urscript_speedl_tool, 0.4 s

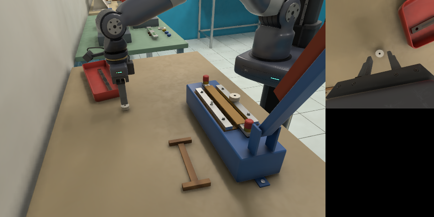R -146 350 629, 0 100 -1, -22 1 98, 45. Base. Camera 399, -3 54 84, 100 5 0

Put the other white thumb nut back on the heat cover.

speedl(in_tool([-0.001, -0.001, 0.052, 0.00, 0.00, 0.00]), a=5)
rq_move(150)
set_base([0.000, 0.000, 0.000])
